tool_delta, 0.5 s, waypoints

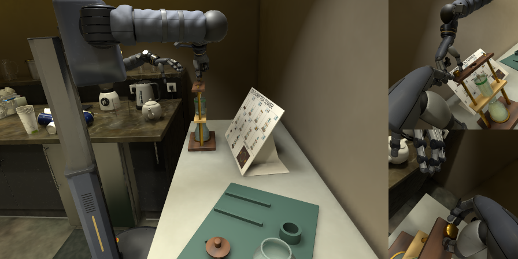R 11 199 1208, 0 100 0, 6 0 100, 31, tips 15 24 124, 24 70 125, 6 70 125, -10 40 66, -21 39 59. L -139 192 1297, 39 83 -40, -74 54 39, 96, tips 15 12 123, 21 -106 124, 4 -106 125, -13 -107 122, -28 -104 102. Camera 1383, -3 37 93, 100 7 0

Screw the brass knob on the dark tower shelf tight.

R499500499500500409496t500503500i500497500m500497500r500500500l500500500 L500500500
